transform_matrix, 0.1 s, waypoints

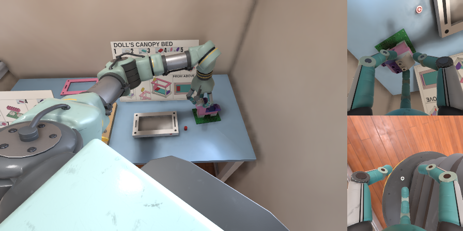R -93 -237 426, -54 12 -84, 23 97 -1, 60, tips 0 -38 147, 33 19 147, -33 19 147. L 557 214 900, 3 -3 -100, -69 72 -4, 39, tips 0 26 145, 26 -12 146, -26 -12 146. Base. Head 34 54. Camera 85 41 1459, 49 33 -81, 56 -83 0
right matrix: -0.812 0.225 -0.538 -0.093 0.193 0.974 0.116 -0.237 0.550 -0.010 -0.835 0.426; gripper: 0.060; thumb: 0.000 -0.038 0.147; index: 0.033 0.019 0.147; middle: -0.033 0.019 0.147
left matrix: -0.724 -0.689 0.034 0.557 -0.690 0.724 -0.028 0.214 -0.006 -0.044 -0.999 0.900; gripper: 0.039; thumb: 0.000 0.026 0.145; index: 0.026 -0.012 0.146; middle: -0.026 -0.012 0.146
base: 0.000 0.000 0.000
head: 0.593 0.940

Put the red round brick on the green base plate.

right matrix: -0.807 0.224 -0.546 -0.093 0.190 0.975 0.118 -0.237 0.559 -0.009 -0.829 0.426; gripper: 0.059; thumb: 0.000 -0.039 0.147
left matrix: -0.728 -0.685 0.023 0.557 -0.686 0.727 -0.023 0.214 -0.001 -0.033 -0.999 0.900; gripper: 0.041; thumb: 0.000 0.028 0.145; index: 0.026 -0.013 0.146; middle: -0.026 -0.014 0.146
base: 0.000 0.000 0.001
head: 0.589 0.939
